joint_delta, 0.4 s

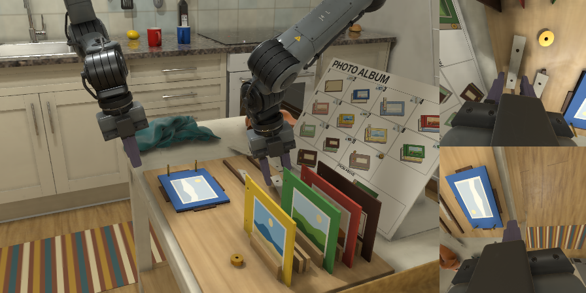R joints -15 -6 -23 105 11 -93 -9, 308 -39 907, -6 20 -98, 33 -92 -21, 0. L joints 48 43 -95 96 -74 -37 150, 307 280 863, -9 23 -97, 8 -97 -24, 36. Torso joints 612. Base. Camera 1111 114 1283, -92 4 -40, 4 100 1

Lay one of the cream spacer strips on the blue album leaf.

L487499496480528495474500 B500500500
